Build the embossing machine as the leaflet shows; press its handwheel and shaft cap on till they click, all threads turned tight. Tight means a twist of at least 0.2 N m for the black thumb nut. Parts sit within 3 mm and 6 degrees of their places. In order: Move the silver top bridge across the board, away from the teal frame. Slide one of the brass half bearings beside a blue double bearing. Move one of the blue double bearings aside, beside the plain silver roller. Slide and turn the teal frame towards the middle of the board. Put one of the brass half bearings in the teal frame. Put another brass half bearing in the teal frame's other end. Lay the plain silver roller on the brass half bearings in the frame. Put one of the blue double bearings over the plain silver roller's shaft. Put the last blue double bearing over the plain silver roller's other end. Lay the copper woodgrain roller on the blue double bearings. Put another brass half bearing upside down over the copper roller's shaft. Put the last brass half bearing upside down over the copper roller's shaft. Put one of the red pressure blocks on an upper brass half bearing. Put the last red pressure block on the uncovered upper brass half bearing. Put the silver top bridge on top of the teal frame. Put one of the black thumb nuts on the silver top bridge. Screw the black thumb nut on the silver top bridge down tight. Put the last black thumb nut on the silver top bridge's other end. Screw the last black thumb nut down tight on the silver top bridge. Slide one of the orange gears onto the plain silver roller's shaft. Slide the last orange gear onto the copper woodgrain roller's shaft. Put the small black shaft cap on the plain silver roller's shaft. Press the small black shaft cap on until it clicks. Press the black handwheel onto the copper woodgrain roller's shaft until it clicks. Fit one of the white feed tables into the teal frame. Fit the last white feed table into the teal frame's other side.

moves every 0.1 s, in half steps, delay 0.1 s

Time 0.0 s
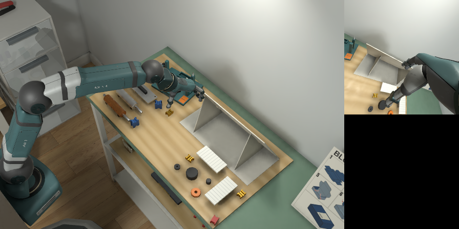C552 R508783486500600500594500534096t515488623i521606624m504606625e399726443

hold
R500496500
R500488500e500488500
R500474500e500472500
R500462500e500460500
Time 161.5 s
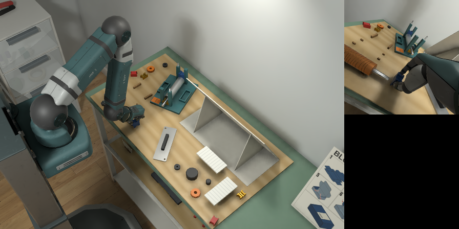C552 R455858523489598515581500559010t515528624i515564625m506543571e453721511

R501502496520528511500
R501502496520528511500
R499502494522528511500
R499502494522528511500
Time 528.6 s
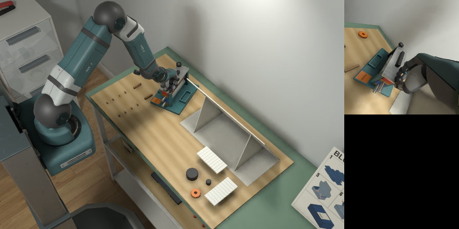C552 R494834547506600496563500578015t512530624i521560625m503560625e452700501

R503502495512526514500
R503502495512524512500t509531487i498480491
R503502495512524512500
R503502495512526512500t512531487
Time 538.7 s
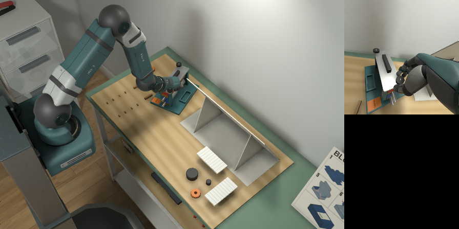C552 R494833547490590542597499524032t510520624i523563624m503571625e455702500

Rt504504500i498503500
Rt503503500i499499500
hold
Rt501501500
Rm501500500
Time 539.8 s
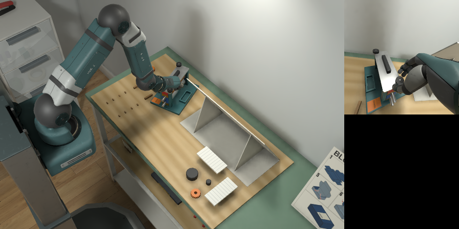C552 R494832547490590542597499524033t515523624i521570625m504571625e455701499

R500476500
R500480500
hold
R500496500
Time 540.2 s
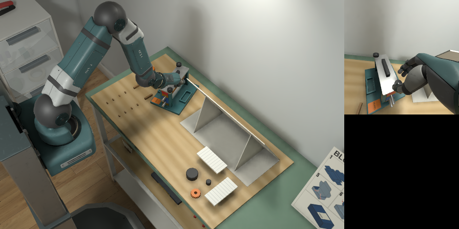C552 R494827547490590542597499524033t515523624i521570625m504571625e453697497

hold
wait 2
Rt500497501i499505502m500496498
Rt500486502i498517502m500483487
Rt500474501i496527500m501474469
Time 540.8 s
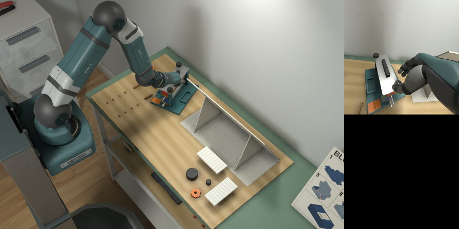C552 R494826547490590542597500524034t515522624i521572626m504570625e452697497

Rt500471498i495528497m502478460
Rt500479496m501491469
Rm501499481
hold
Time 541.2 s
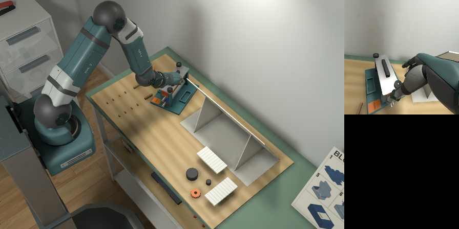C552 R494826547490590542597499524066t515492624i516603625m506543584e452697497

Rm500500495
Rm500500498
hold
R498500502498498500500t501516502i500486502
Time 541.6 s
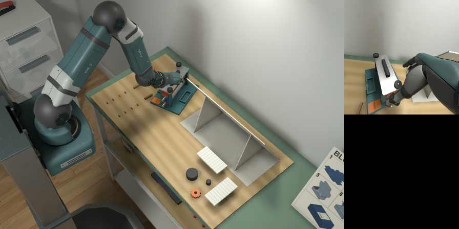C552 R494826547490590542597499524071t515488623i516605624m506543574e452697497

R494500511495490497500t501518502i500484502
R489498522494484491500t500516501i499486500
R485498531492476487500t500512500i500490499
R484500535489472484500t500511500i500490500
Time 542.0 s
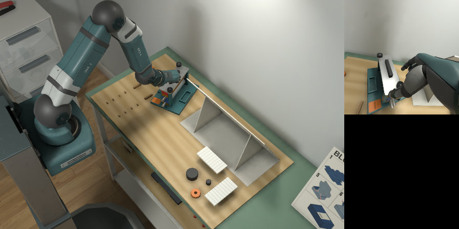C552 R493826550491592538595496531045t515506624i515588625m506543574e451697498

R482500537489470482500i500494500
R480498538489470482500t500501500
R478498540489470482500t500505499i500493499
R478500540489470482500t501518497i502480497m500500497
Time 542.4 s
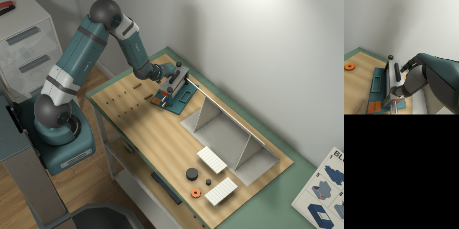C552 R489826557496596528585488552033t515514624i515580625m506543574e449697501

R478500540489470482500t500502500i500497500m500500499
R478500540489470482500t499495501i499506501m500500501
R478498538491472481500t499491501
R478500538490472479500
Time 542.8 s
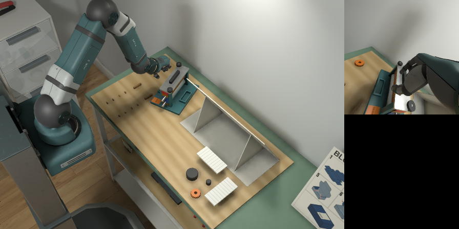C552 R485826565504598520569483570027t515518624i515576625m506543574e446699505

R478500538490470479500
R478500538490470479500
R478500538490472479500
R476500540490472479500
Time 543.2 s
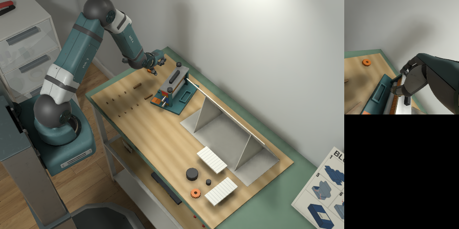C552 R482826573515598515549479584030t515515624i515578625m506544574e443700508

R476500538492472479500
R476500538492472477500
R478500538492472477500
R478502538492472477500
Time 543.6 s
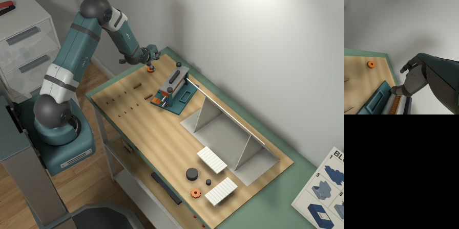C552 R477826581528595513527479594030t515515624i515578625m506544574e440702512

R476508538492472477500
R476516538492472477500
R476528536492472477500
R476540538494472477500
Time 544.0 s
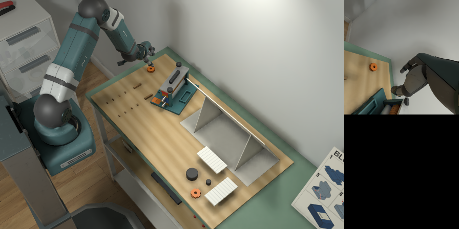C552 R473829589541590514504483598030t515515624i515578625m506544574e437705516

R476552538494474477500
R476558538494474475500
R478562536494472475500
R478562536494474475500
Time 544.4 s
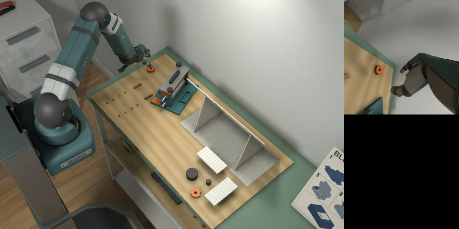C552 R469839597553583519482489598030t515515624i515578625m506544574e435716523

R478560536496476476500
R477554532496478478500
R482546527497480480500
R487534520497486484500
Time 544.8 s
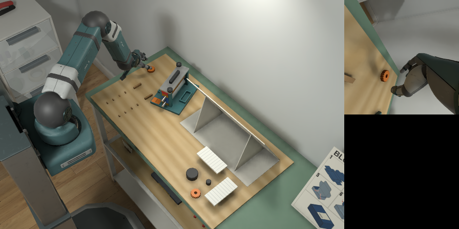C552 R466851605562574526464497593030t515515624i515578625m506544574e433730529

R491516510
hold
R498498500500500500500
hold
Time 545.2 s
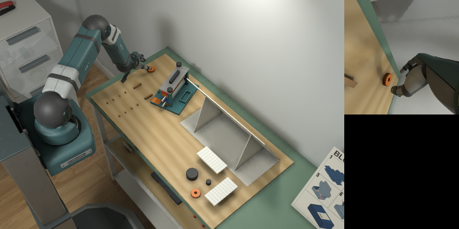C552 R465854607565571528460500592030t515515624i515578625m506544574e432735530

R500500500
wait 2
R506514501
R511528502500502500500
R515536504
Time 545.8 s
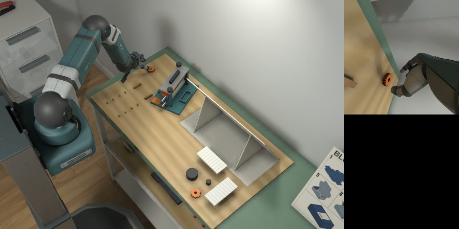C552 R465855607565571528460500592030t515515624i515578625m506544574e432736530

R515536506500502500500
R511530504
R509524503
hold
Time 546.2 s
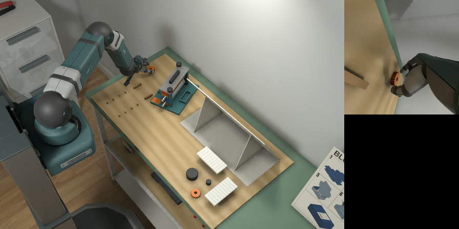C552 R468862608565571527461500592030t515515624i515578625m506544574e434744531

R502504500
hold
Rt501506500i501495500
hold
R500502500i500495500
